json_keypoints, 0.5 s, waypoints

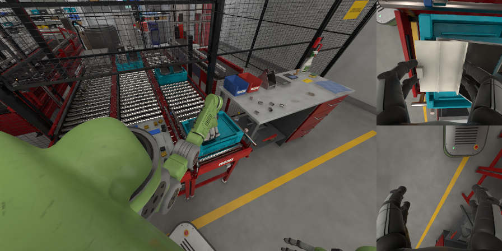R 355 -292 171, 0 0 -100, 0 100 0, 126, tips 18 -74 147, 18 74 147, -18 74 147, -18 -74 147. L 598 335 205, 7 2 -100, 42 91 5, 87, tips 18 52 147, 18 -51 146, -18 -51 147, -18 52 147. Base. Head 43 46. Camera 93 55 844, 51 48 -72, 68 -73 0
{"right": {"points": [354.7, -292.4, 290.7, 354.5, -365.3, 170.6, 354.5, -219.2, 170.7], "thumb": [18.4, -73.8, 146.7], "index": [18.4, 73.6, 146.7], "middle": [-18.4, 73.6, 146.7], "ring": [-18.4, -73.6, 146.7]}, "left": {"points": [589.9, 332.3, 324.6, 620.6, 383.1, 207.4, 575.4, 286.2, 202.4], "thumb": [18.3, 52.3, 146.7], "index": [18.4, -50.7, 146.4], "middle": [-18.4, -50.8, 146.6], "ring": [-18.4, 52.0, 146.6]}, "base": [0.0, 0.0, 0.000], "head": [0.750, 0.799]}

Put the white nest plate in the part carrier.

{"right": {"points": [354.3, -292.2, 290.8, 354.2, -365.3, 170.8, 354.2, -219.2, 170.7]}, "left": {"points": [597.0, 331.9, 305.9, 619.1, 378.3, 188.1, 580.1, 294.9, 184.0], "thumb": [18.4, 45.5, 146.9], "index": [18.4, -37.5, 146.4], "middle": [-18.4, -37.0, 146.7], "ring": [-18.4, 36.6, 146.7]}, "base": [-0.1, 0.1, 0.000]}
